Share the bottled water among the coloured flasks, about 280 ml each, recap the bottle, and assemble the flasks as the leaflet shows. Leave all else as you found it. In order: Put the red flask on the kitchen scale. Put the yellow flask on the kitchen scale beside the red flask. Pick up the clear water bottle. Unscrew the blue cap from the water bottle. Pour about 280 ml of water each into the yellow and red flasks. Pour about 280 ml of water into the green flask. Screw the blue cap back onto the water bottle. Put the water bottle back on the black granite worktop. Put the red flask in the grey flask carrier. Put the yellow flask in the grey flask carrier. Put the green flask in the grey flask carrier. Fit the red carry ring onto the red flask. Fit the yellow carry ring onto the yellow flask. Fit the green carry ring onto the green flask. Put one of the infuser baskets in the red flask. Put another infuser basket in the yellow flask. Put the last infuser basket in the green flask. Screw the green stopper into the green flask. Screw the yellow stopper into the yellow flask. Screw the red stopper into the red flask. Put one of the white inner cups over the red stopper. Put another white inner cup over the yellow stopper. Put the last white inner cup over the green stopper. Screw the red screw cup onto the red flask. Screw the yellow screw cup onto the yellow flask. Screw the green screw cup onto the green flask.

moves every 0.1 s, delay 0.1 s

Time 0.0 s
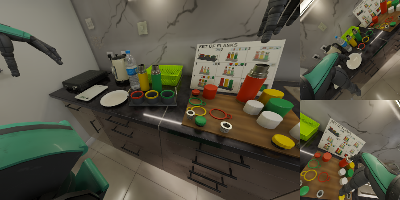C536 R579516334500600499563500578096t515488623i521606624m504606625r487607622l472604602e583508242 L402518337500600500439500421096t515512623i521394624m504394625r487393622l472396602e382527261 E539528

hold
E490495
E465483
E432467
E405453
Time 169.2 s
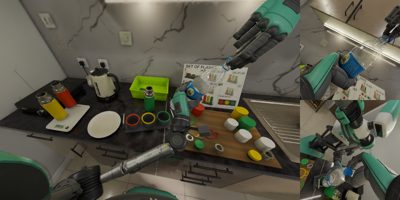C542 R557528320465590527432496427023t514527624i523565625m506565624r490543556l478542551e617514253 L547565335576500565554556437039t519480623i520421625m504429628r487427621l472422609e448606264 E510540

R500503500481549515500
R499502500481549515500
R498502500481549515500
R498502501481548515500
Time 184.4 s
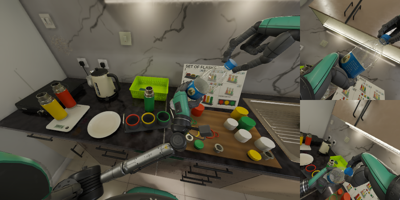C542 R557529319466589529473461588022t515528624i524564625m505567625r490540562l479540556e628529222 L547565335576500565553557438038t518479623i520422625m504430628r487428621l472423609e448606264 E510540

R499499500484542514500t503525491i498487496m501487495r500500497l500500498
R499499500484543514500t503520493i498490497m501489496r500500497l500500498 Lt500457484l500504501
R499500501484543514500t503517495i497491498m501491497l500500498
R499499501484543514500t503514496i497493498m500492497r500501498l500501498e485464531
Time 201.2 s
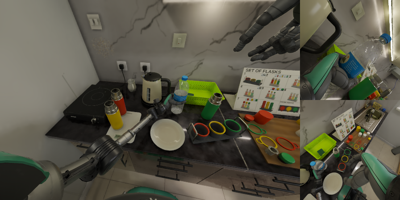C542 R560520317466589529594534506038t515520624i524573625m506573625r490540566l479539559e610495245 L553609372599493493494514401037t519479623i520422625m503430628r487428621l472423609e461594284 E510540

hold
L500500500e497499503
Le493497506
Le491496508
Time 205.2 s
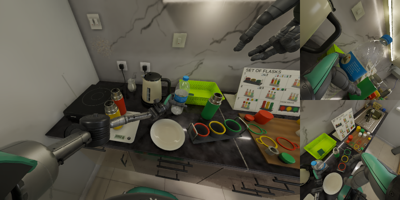C542 R560520317466589529594534506038t515520624i524573625m506573625r490540566l479539559e610495245 L553609372599493493494514401096t515512623i522395624m504394625r487393621l472396602e451580300 E510540

L470500503
L456500504e463493503
L453498501499497500500
L460493497499492500500
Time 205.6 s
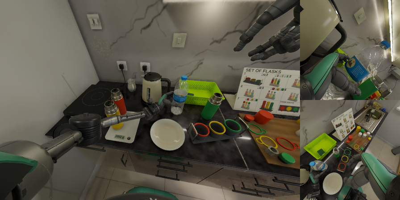C542 R560520317466589529594534506038t515520624i524573625m506573625r490540566l479539559e610495245 L541609373600493493494514401096t515512623i522395624m504394625r487393621l472395602e441579300 E510540

L471489491498487500500
L480484488498484499500
L485482486498482499500
L487482486498481499500e493536456
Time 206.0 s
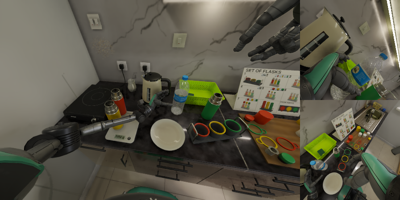C542 R560520317466589529594534506038t515520624i524573625m506573625r490540566l479539559e611495245 L527604370599493514515511402096t515512623i522395624m504394625r487393621l472395602e422590286 E510540

L487482487499481500500e499528462
L487482488499481500500e501518472
L488483488498481500500
L489484488497480500500
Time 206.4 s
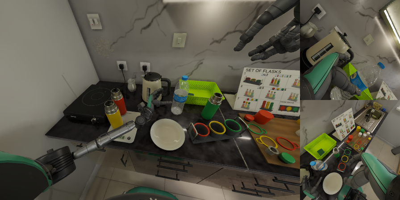C542 R560520317466589529594534506038t515520624i524573625m506573625r490540566l479539559e610495245 L521596365591493541541508409096t515512623i522395624m504394625r487393621l472395602e422598273 E510540

L489484488498480500500
L489484488498480500500
L490484488498481499500
L490484488498481499500
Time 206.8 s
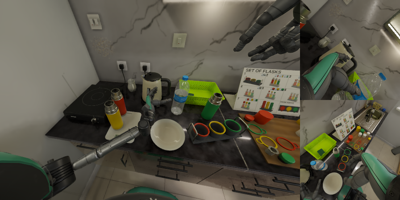C542 R560520317466589529594534506038t515520624i524573625m506573625r490540566l479539559e610495245 L515590361575496565566505425096t515512623i522395624m504394625r487393621l472395602e426602267 E510540

L490484488498480500500
L490485488498480500500
L490486489498480499500
L491488489498480499500e525504500
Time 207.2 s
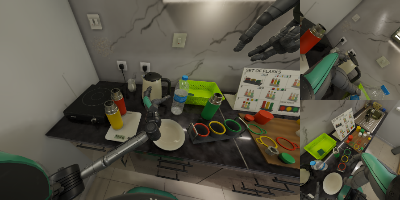C542 R560520317466589529594534506038t515520624i524573625m506573625r490540566l479539559e610495245 L509583357554498584584502446096t515512623i522395624m504394625r487393621l472395602e436606263 E510540

L493494490499483500500e519501505
L495503493500488500500
L497505497500493500500
L499503499
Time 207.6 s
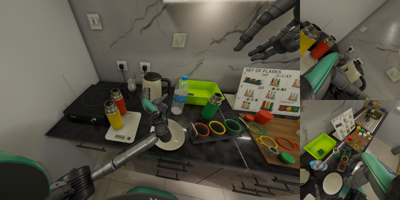C542 R560520317466589529594534506038t515520624i524573625m506573625r490540566l479539559e610495245 L505583353535500594594501465096t515512623i522395624m504394625r487393621l472395602e442607263 E510540

hold
hold
hold
hold
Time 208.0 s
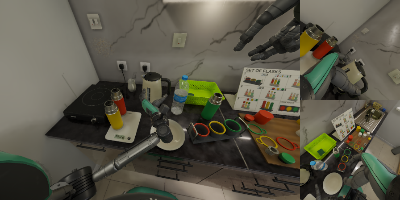C542 R560520317466589529594534506038t515520624i524573625m506573625r490540566l479539559e610495245 L505583353534500594594501466096t515512623i522395624m504394625r487393621l472395602e442607263 E510540

hold
hold
B500502500
B500511500
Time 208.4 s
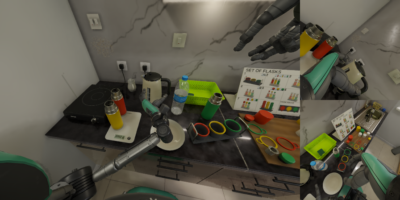C542 R560520317466589529594534506038t515520624i524573625m506573625r490540566l479539559e610495245 L505583353534500594594501466096t515512623i522395624m504394625r487393621l472395602e442607263 E510540

B501524500
B502536499
B502541499
B502537500
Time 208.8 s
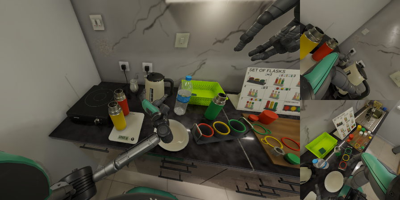C542 R560520317465589529594535506038t515520624i524573625m506573625r490540566l479539559e607495246 L505583353534500594594501466096t515512623i522395624m504394625r487393621l472395602e439607264 E510540

B501524500
hold
hold
hold
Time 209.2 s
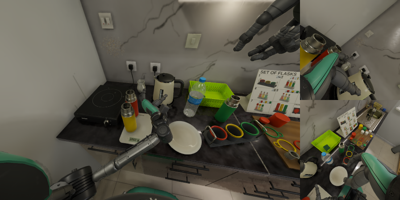C542 R560520317466590529594533506038t515520624i524573625m506573625r490540566l479539559e613495245 L506583353534500594594500466096t515512623i522395624m504394625r487393621l472395602e444607263 E510540

hold
hold
hold
hold
